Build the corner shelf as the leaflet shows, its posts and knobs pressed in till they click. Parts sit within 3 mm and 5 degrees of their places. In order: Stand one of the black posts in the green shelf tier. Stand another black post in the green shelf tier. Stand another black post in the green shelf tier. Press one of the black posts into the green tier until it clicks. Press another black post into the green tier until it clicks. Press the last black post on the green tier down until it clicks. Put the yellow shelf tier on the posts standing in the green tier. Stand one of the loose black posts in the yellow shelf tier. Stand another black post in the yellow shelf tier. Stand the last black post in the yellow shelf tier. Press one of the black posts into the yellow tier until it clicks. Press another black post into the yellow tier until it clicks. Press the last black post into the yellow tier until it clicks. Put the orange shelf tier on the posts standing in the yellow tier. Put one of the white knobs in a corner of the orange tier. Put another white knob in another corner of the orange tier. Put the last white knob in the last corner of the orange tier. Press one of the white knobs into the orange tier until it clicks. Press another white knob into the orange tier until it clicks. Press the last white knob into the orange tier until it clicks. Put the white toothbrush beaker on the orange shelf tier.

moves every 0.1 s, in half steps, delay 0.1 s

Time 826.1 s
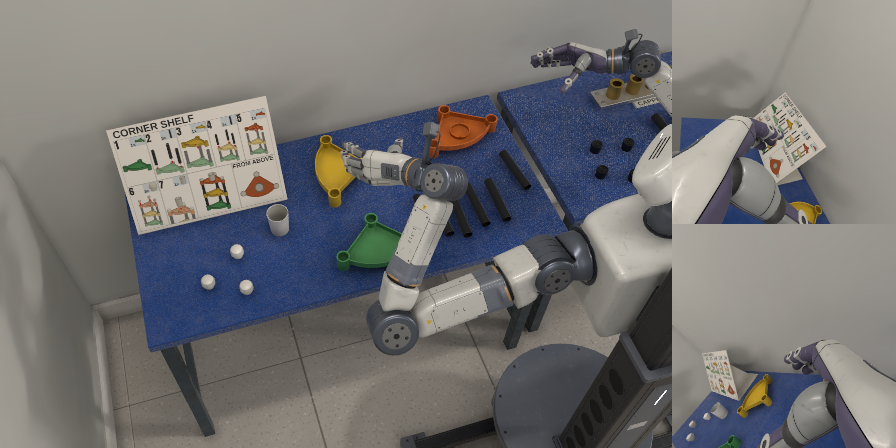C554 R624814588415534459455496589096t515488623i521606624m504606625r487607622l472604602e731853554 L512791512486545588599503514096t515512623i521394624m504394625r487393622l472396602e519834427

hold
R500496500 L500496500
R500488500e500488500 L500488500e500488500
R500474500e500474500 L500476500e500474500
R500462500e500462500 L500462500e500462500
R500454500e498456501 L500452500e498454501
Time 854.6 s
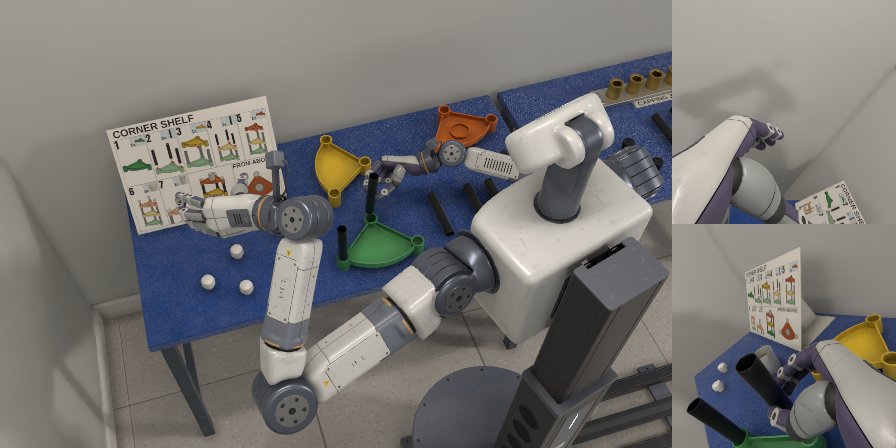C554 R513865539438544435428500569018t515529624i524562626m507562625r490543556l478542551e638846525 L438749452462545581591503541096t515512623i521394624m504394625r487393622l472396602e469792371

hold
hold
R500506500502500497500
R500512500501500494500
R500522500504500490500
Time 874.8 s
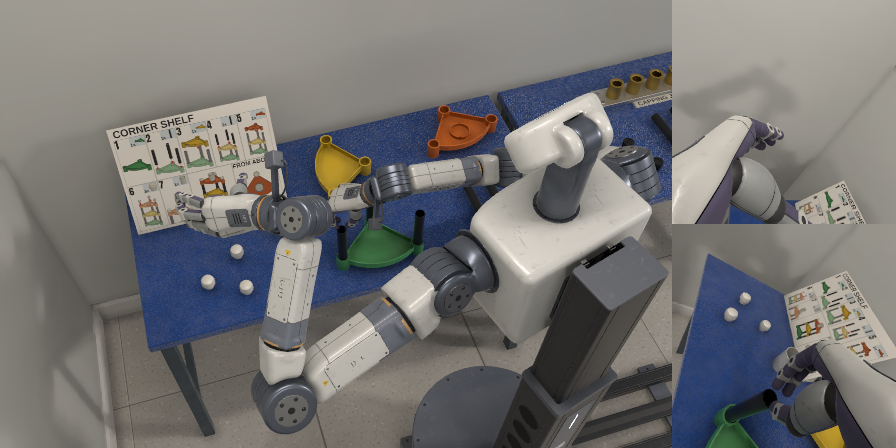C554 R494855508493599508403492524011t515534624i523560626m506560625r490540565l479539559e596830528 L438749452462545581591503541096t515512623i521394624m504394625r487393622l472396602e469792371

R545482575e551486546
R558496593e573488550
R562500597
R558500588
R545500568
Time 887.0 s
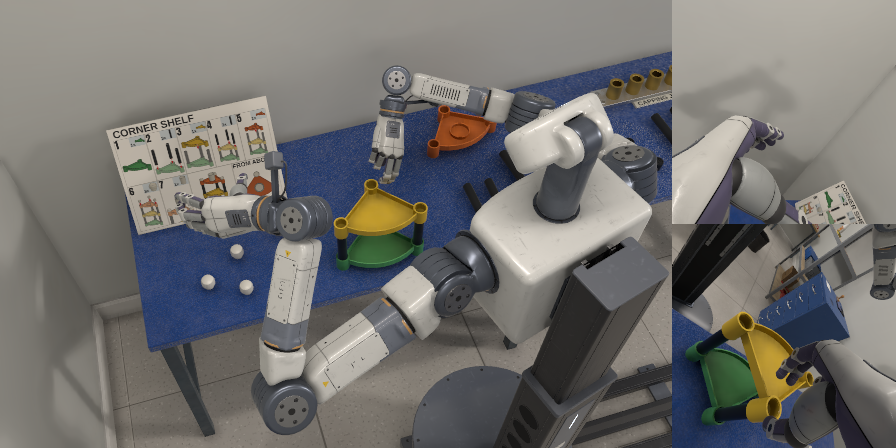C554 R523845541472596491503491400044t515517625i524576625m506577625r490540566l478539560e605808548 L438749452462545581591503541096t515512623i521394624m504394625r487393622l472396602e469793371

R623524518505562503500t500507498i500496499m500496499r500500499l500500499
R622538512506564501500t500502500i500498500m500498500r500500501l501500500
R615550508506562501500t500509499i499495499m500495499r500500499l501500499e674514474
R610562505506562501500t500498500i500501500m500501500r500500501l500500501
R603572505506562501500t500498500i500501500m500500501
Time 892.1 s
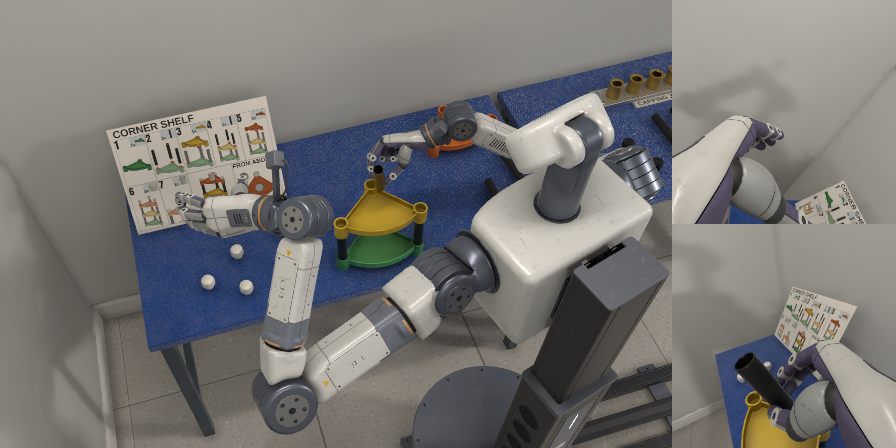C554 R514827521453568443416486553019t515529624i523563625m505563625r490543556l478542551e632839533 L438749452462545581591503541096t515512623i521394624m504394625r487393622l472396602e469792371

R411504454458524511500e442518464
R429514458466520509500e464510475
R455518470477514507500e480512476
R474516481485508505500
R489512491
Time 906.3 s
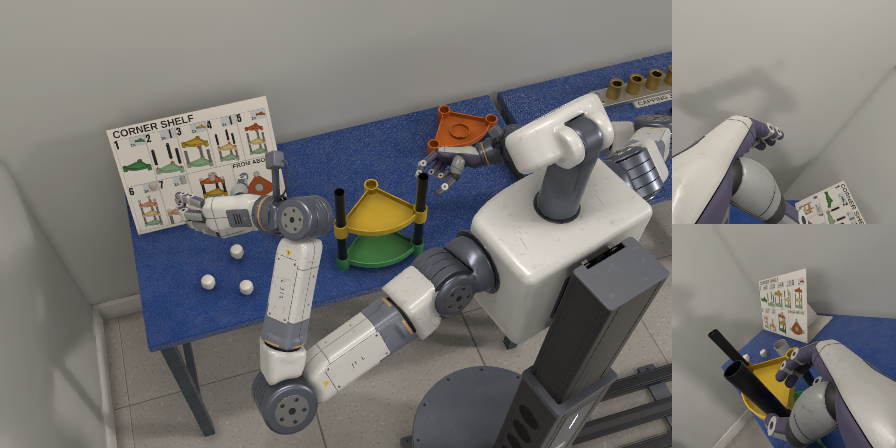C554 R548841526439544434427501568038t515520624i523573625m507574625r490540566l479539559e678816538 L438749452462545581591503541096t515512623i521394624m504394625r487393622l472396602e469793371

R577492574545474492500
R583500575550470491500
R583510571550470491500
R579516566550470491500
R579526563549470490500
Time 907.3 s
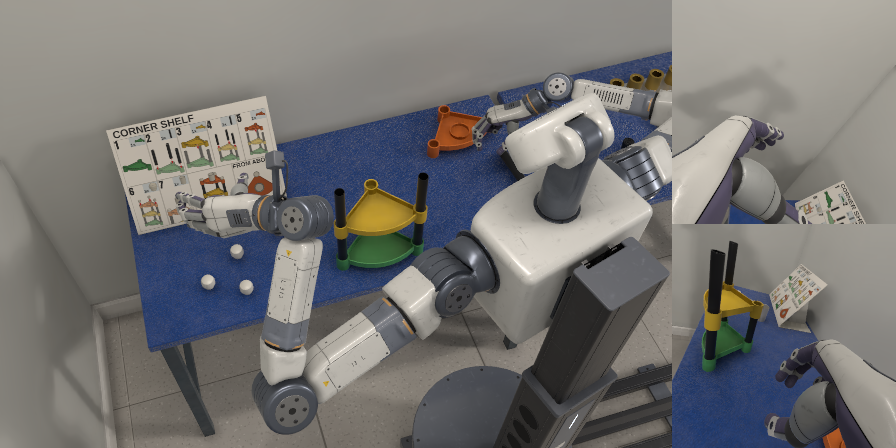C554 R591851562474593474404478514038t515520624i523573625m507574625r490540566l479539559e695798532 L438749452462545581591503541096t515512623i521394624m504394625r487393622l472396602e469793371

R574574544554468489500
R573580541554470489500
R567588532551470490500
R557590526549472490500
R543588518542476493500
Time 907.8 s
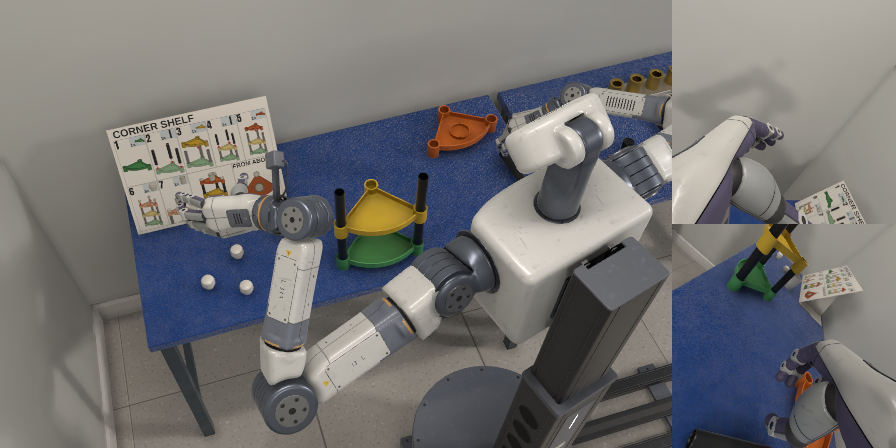C554 R610871574485598515403488479038t515520624i523573625m507574625r490540566l479539559e699797528 L438749452462545581591503541096t515512623i521394624m504394625r487393622l472396602e469793371

R532578513532482494500e499516494
R519556507521488497500e498514496
R507530504
R503514499503498499500
hold
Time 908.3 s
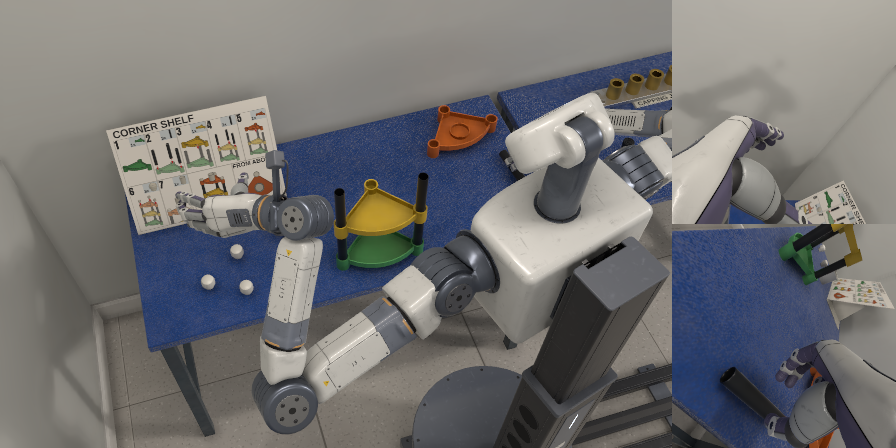C554 R618888578485592536407499464038t515520624i523573625m507574625r490540566l479539559e699801526 L438749452462545581591503541096t515512623i521394624m504394625r487393622l472396602e469792371

hold
hold
R496510507
R494524513
R491540518
R492546521t500505500i500496500m500495500
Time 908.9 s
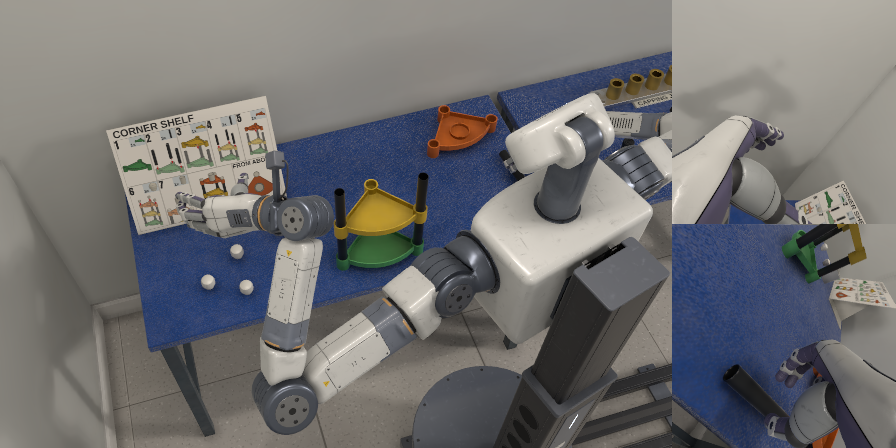C554 R617890580485592537407500463038t515520624i523573625m507574625r490540566l479539559e698804526 L438749452462545581591503541096t515512623i521394624m504394625r487393622l472396602e469793371

R495538516
R496524510i500496500m500495500
Rt500504500i500497500m500495500
Rt500504500i500496500m500495500
Rt500504500m500495500
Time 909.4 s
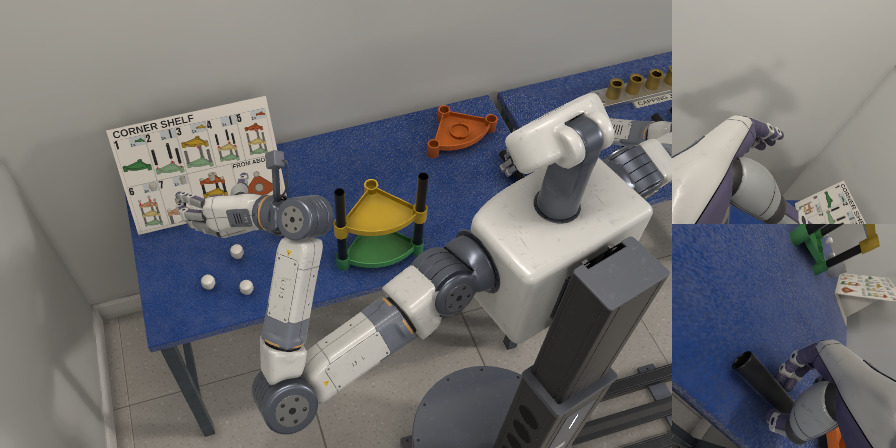C554 R616898583485592537407499463028t515525624i523568625m507567625r490540566l479539559e693812527 L438749452462545581591503541096t515512623i521394624m504394625r487393622l472396602e469792371

Rt500504500i500496500m500495500
Rt500499500i500496500m499500500
R502498501t500501499i500501500m500499499
R502492501t501510498i500498499m500495498r500500499l500500499
R498480499t502518495i499495498m500491497r500500497l501500497
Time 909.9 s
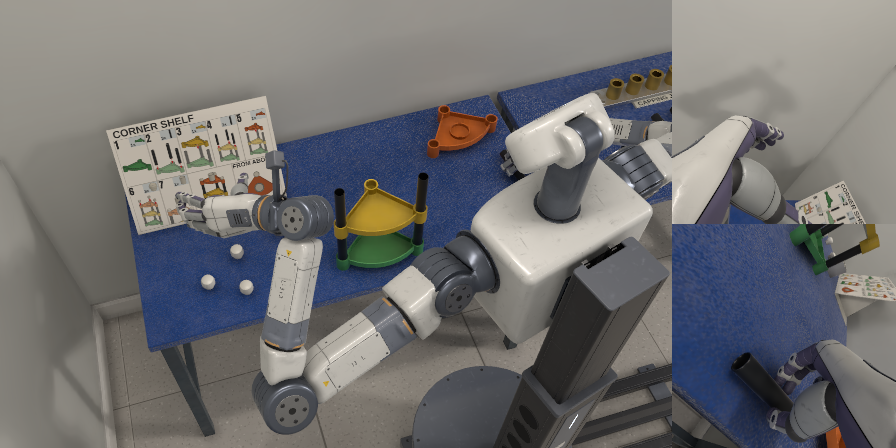C554 R616898583485592537407500463023t515526624i523564625m506564625r490540566l479539559e693812527 L438749452462545581591503541096t515512623i521394624m504394625r487393622l472396602e469793371

R490458496496502500500t502522493i499490497m499489496
R479440492489506503500r500500497l501501497
R463430484481512504500i499490497m499489495r500500497
R443426474472516506500t502519494l500500498
R426422468464520508500r500500497l500500498
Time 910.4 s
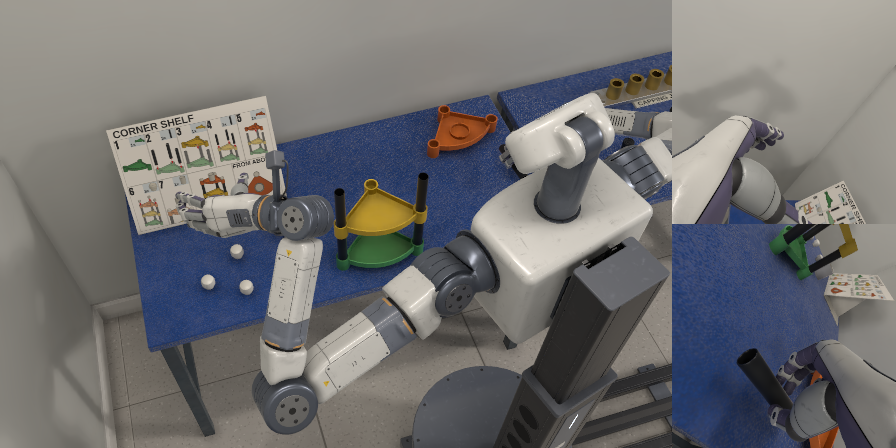C554 R612887581485594530405496468019t515530624i524565625m506563625r490540562l479540556e695806528 L438749452462545581591503541096t515512623i521394624m504394625r487393622l472396602e469793371

R416420464457524509500e480492525
R410422463454526509500r500501497l500501498
R408422462454526509500
R409426460457526509500
R408428462457526509500r499501498l500501498
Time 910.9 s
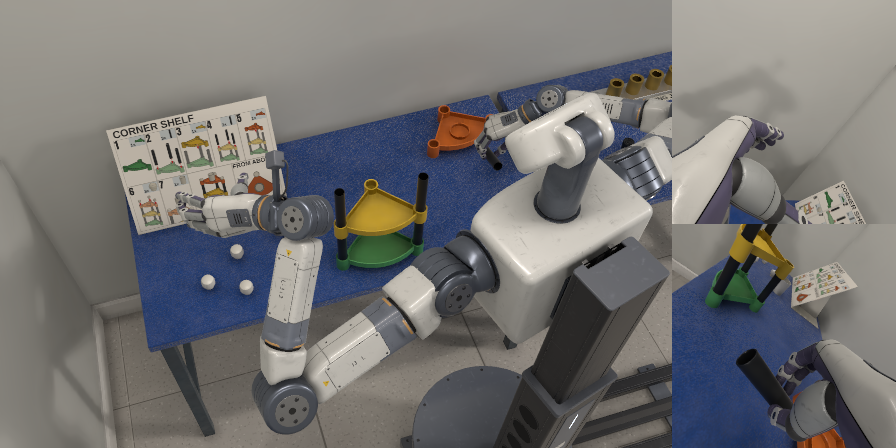C554 R590866570481598498402481493019t515530624i524564625m506562625r491541558l479541553e690805534 L438749452462545581591503541096t515512623i521394624m504394625r487393622l472396602e469792371

R411434466459524510500
R412438467459522510500
R409438465457524509500e454510528
R406438462457526509500e449508529
R400440464457526509500e443512528
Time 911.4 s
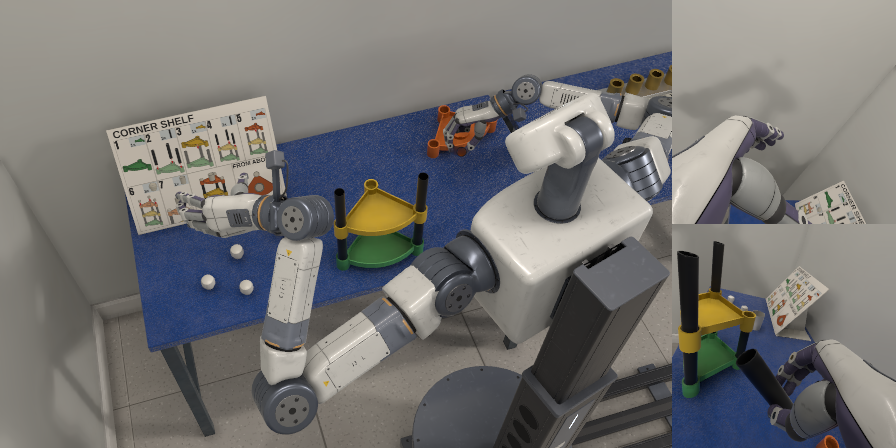C554 R566848560471590467405477522019t515530624i524564625m506562625r490542556l478542551e679808541 L438749452462545581591503541096t515512623i521394624m504394625r487393622l472396602e469792371

R397444462454526509500e438516525
R394448462454526509500e433516524
R393452459454526509500
R395460461456526510500
R398470463459526510500
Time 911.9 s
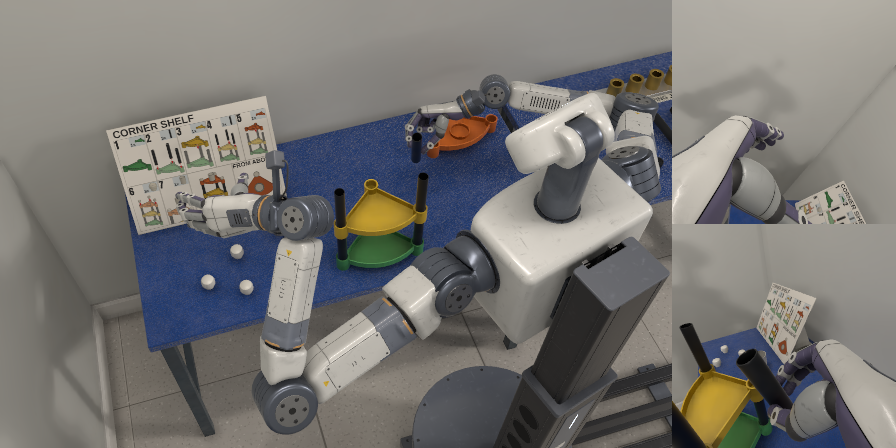C554 R538833549454569444415485551019t515530624i524564625m506562625r490542556l478542551e662812548 L438749452462545581591503541096t515512623i521394624m504394625r487393622l472396602e469793371

R406484465462524507500
R419494468467520508500
R443504478475514506500
R466508486486508503500
R487504494494504501500
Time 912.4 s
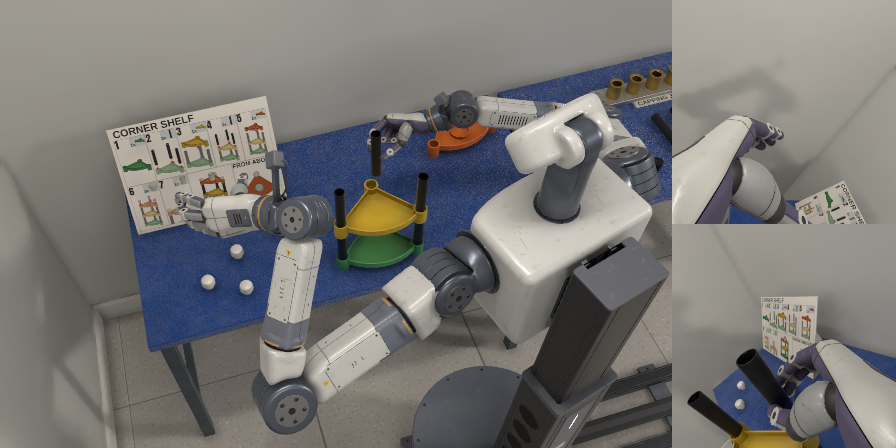C554 R515829540439546435427499568019t515530624i524564625m506562625r490542556l478542551e645819548 L438749452462545581591503541096t515512623i521394624m504394625r487393622l472396602e469792371

hold
hold
hold
R499510502503502499500
R499518502504502500500
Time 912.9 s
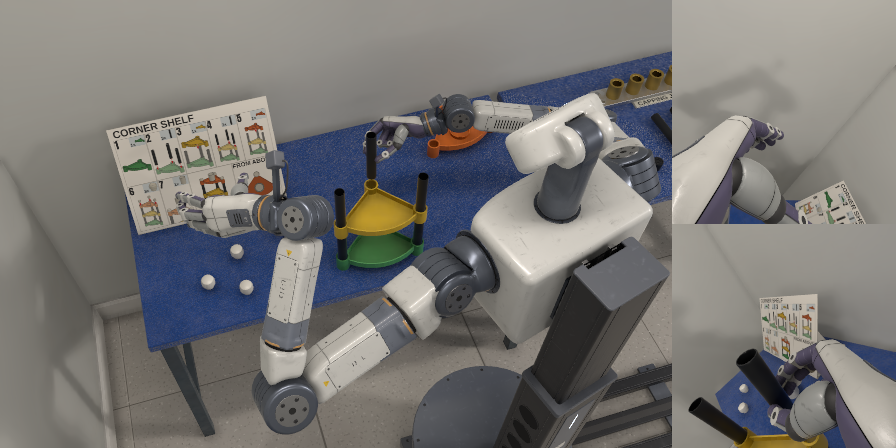C554 R513829539437544435428500570019t515530624i524564625m506562625r490542556l478542551e643821548 L438749452462545581591503541096t515512623i521394624m504394625r487393622l472396602e469793371

R500528500507500500500
R500532500507500500500
R500532500
R500528500
R500522500
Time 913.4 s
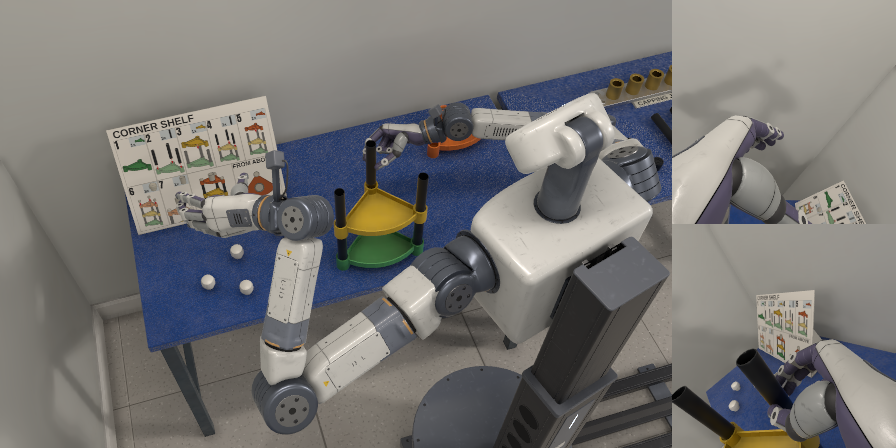C554 R513837539437547438429497570019t515530624i524564625m506562625r490542556l478542551e643823546 L438749452462545581591503541096t515512623i521394624m504394625r487393622l472396602e469793371

R500518500
R500514500
R500510500
hold
R500502500
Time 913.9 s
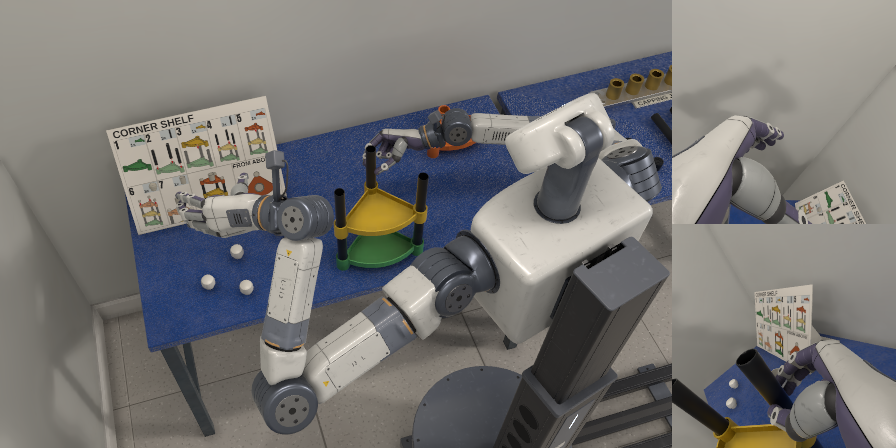C554 R513840539437547438429497570019t515530624i524564625m506562625r490542556l478542551e643825545 L438749452462545581591503541096t515512623i521394624m504394625r487393622l472396602e469793371

hold
Rt501519494i498489497r500502500
hold
R500506500
R500512500e501496503
R500514500e501496503
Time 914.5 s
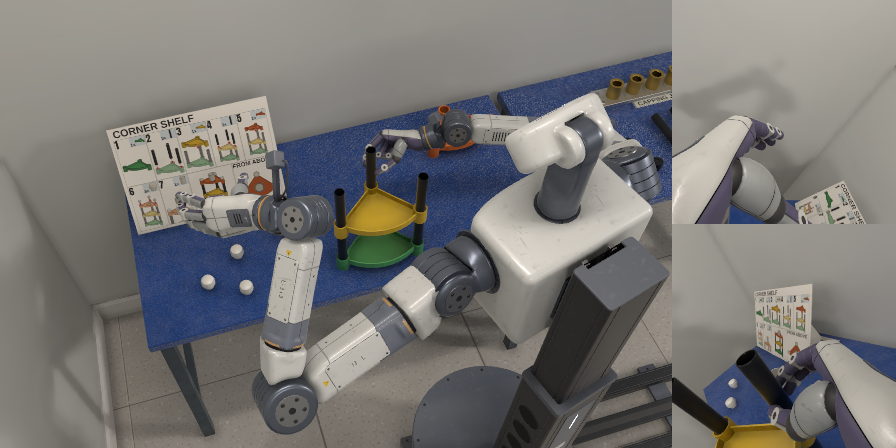C554 R513841539437547438429497570018t515530624i523564625m506562625r490543556l478542551e643825545 L438749452462545581591503541096t515512623i521394624m504394625r487393622l472396602e469793371

R501512503t501515496i499492498m500492497
Rt500505499i500497499m500497499
Rt500499500i500501500m500501500
Rt500497500i500503500m500503500
Rt500496500i500505500m500505500
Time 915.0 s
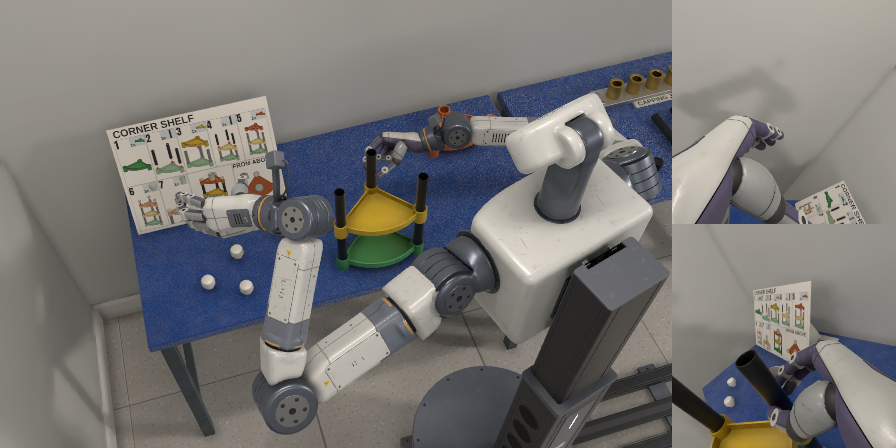C554 R513843539437547438429497570022t515528624i523565625m506564625r490543556l478542551e644824545 L438749452462545581591503541096t515512623i521394624m504394625r487393622l472396602e469793371

Rt500492500i500509500m500510500r500498503l500498504
Rt500494500i500506500m500508500r500499503l500499503
Rr500499505l501498505
Rr500499503l501499503
Rr500500502
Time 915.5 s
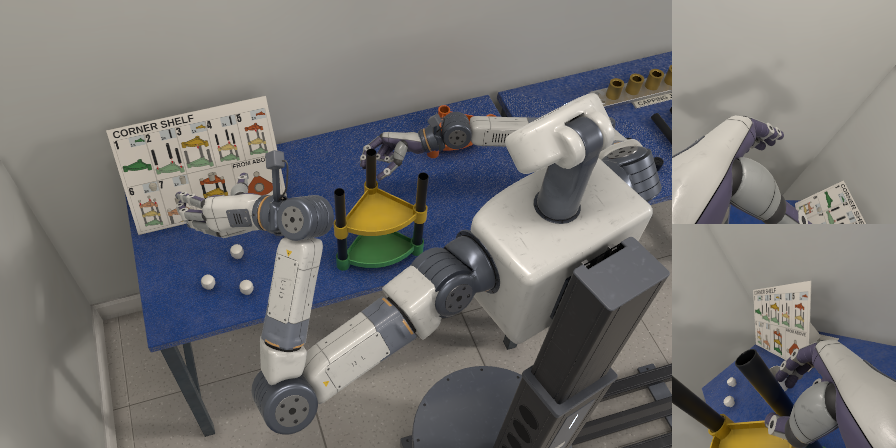C554 R513843539437547438429497570038t514521624i523573625m506573625r490542561l479539555e644824545 L438749452462545581591503541096t515512623i521394624m504394625r487393622l472396602e469793371

Rt501500500r500498504l500500502
hold
Rr500499503l500500502
R500492500r500500502l500500502
R502480501
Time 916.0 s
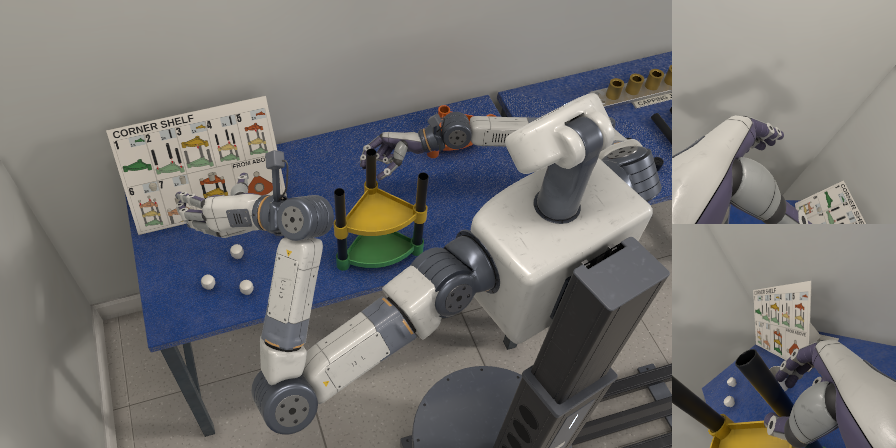C554 R513843539437547438429497570038t515520624i523573625m506573625r490540565l478539558e644824545 L438749452462545581591503541096t515512623i521394624m504394625r487393622l472396602e469793371

R504460505
R506442506
R507430504502498501500
R505430503504496500500t500505500i500495500m500494500
R503436499511490497500t500512500i500489500m500488500
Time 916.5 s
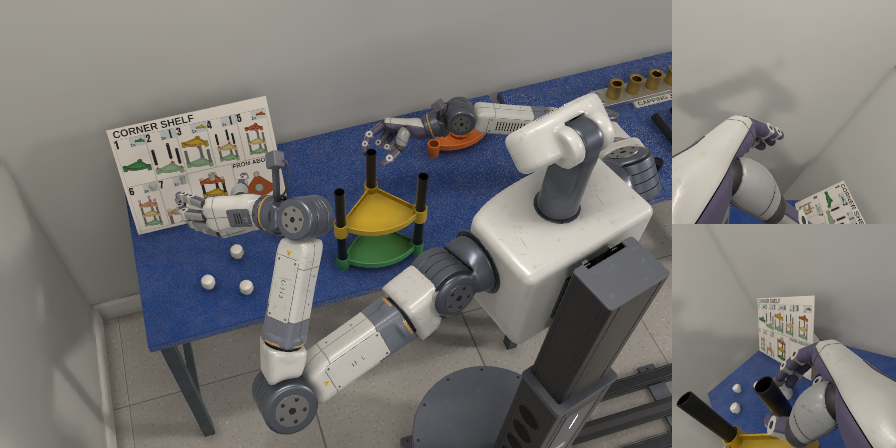C554 R515830540437547438428496569038t515520624i523573625m506573625r490540566l478539559e644821547 L438749452462545581591503541096t515512623i521394624m504394625r487393622l472396602e469793371

R500446496519484496500i500489500m500488500
R498462492529476495500t500509500m500495500
R496478488536468494500t500503500i500495500m500496500
R495484490540464492500t500503500
R495486490543464491500t500504499m500496499r500500499l501500500
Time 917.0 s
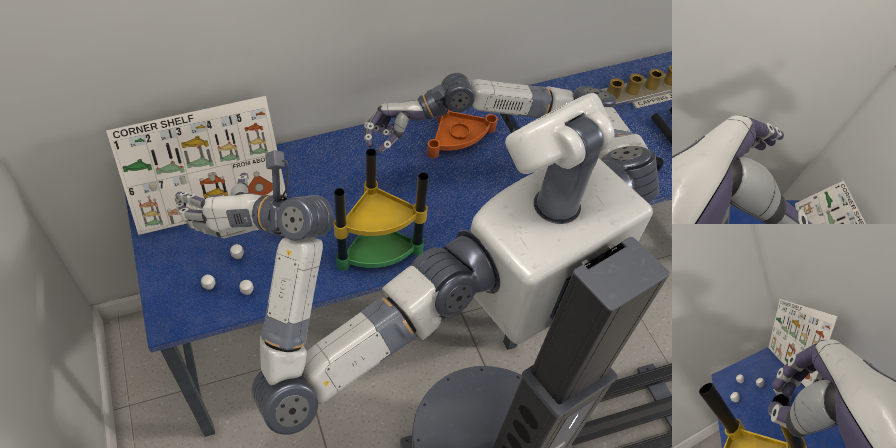C554 R515820539452564440415485551012t515533624i523560625m506561626r490540566l478539559e641811553 L438749452462545581591503541096t515512623i521394624m504394625r487393622l472396602e469793371

R495486490545462492500t500501500m500499500r500501500
R494488491546460494500
R494486494545462492500
R494486494545464492500
R495488497546462491500
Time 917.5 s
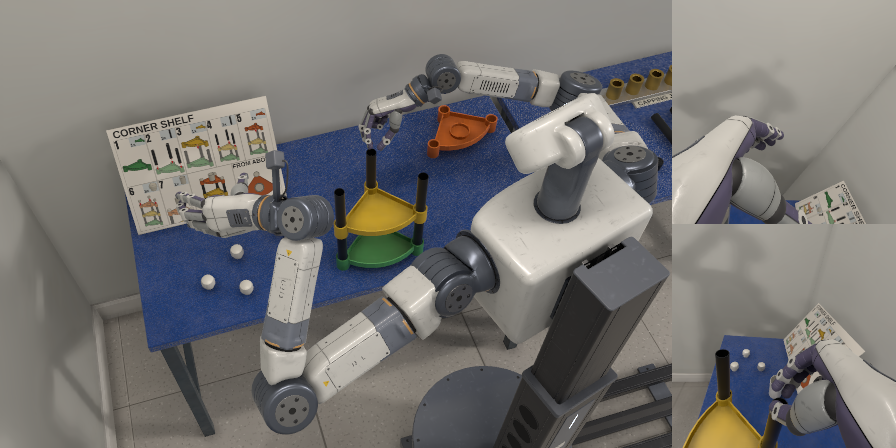C554 R514817537475588459403478512009t515535624i523559625m506559625r490541566l479539559e631802556 L438749452462545581591503541096t515512623i521394624m504394625r487393622l472396602e469792371

R493490496546462491500
R492490497545462492500e457454504
R493492496545462492500e461458502
R495494497542464493500e467460500
R495496497536470494500
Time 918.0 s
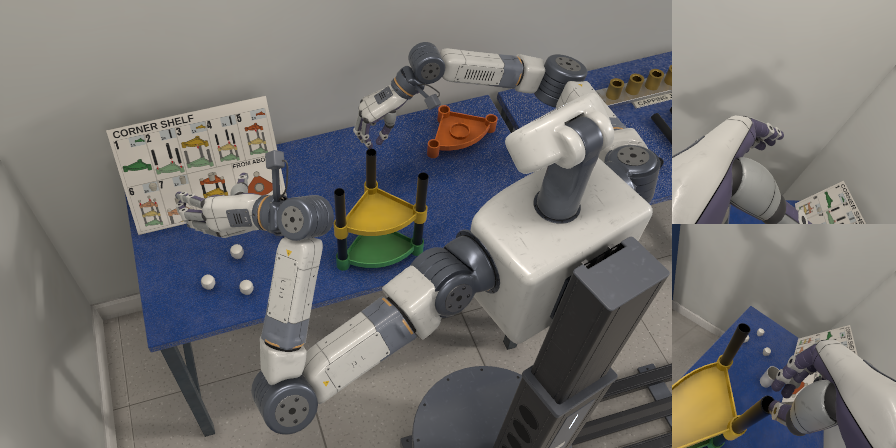C554 R513815538491599492405489470009t515534624i523559625m506559625r490541566l479539559e620791557 L438749452462545581591503541096t515512623i521394624m504394625r487393622l472396602e469792371

R497498501526478495500
R498500499515488498500
R499500502506496499500
hold
R500498500500500500500
